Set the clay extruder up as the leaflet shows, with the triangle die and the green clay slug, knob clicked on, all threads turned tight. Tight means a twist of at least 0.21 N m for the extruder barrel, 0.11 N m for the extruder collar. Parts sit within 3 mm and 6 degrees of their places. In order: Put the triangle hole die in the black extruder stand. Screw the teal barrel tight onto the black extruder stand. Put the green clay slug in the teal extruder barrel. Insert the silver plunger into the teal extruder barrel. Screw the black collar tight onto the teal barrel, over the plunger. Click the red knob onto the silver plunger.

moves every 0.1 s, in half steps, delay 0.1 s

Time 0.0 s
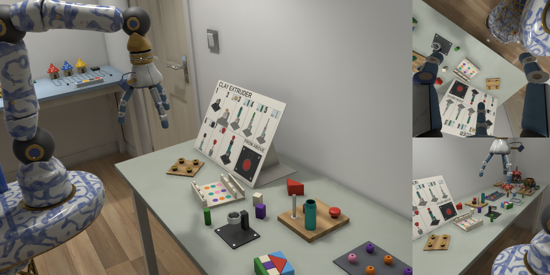C523 R452588506500600501445500583142t500418647i571541647m429541647e371520507

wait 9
R500502502
R500508510t500506500i495497500m505497500
R501518523t500512500i490494500m510494500
R503528535t500511500i490494500m510494500
R503536544t500509499i491495499m509495499
R504542548500502500500t500506500i491495500m509495500
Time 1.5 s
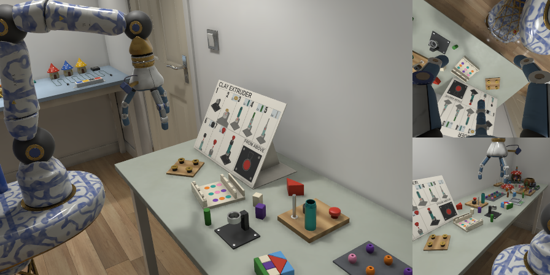C523 R452592511500600500445500583126t500429647i561535647m439535647e372520507

R503544552t500505500i490495500m510495500
R503546554t500506500i490494500m510494500
R503546554t500507500i490494500m510494500
R503546554t500508500i490494500m510494500
R503546554500502498500t500508500i490494498m510494498
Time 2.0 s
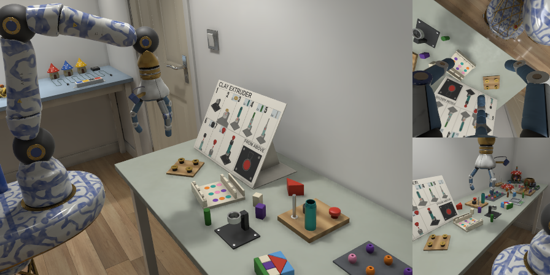C523 R453603523500600500445500584100t500438647i549528647m451528647e377520511

R503544552t500508500i490494494m510494494
R503544552t500508500i490494490m510494490
R503546554502502500500t500508500i489494488m511494488
R503546554t500511495i491495492m509495492
R503546554t500512491i496498496m504498496
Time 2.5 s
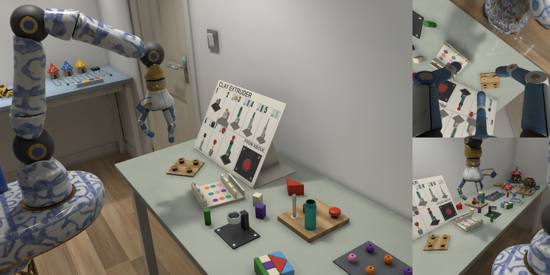C523 R454615537500600500446500584066t500451647i532518639m468518639e383522517

R503546552t500512489i497498499m503498499
R505546552t500512490
R505546554500502500500t500511497i491495495m509495495
R503546554t500495503i499500499m501500499
R501544553t500496500
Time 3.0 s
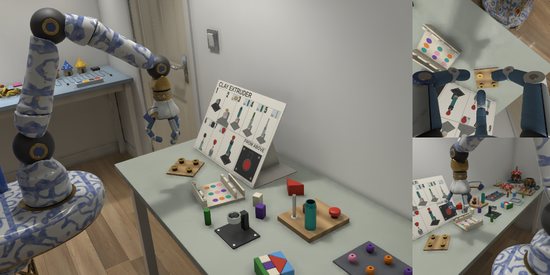C523 R455629553500600500448500585038t500472634i523513632m477513632e392526525

R503544554t500500497
R503544554t500505496i502501501m498501501
R503544554502502498500i495497498m505497498
R503544554t500511495i484490491m516490491
R503544556t500501500i501500501m499500501
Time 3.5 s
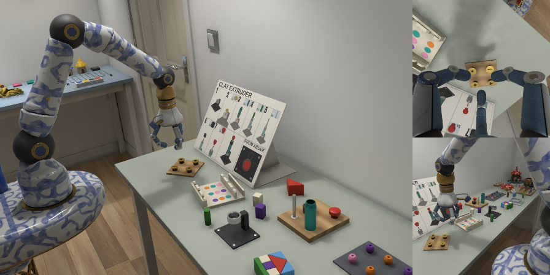C523 R456641568500600500448500586039t500471633i523514632m477514632e400532535

R505544556500502500500t500498501
R505542556
R503540556
R502536549
R503530544
